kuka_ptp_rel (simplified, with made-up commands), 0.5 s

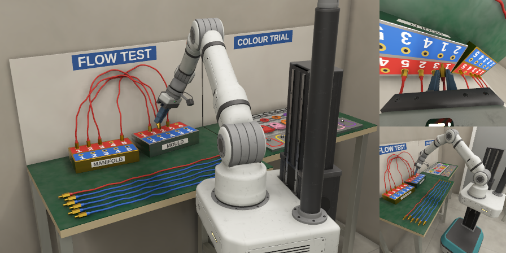R joints 89 46 82 39 50 -70, 180 -656 926, 49 -12 -87, 63 73 26, 14. Torso joints 501. Base. Camera 451 1033 1532, -22 -91 -35, -97 24 -2

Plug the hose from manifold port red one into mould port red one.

PTP_REL {A1 -4.09, A2 1.42, A3 8.26, A4 40.66, A5 -15.01, A6 -43.59}
GRIP(0.3)
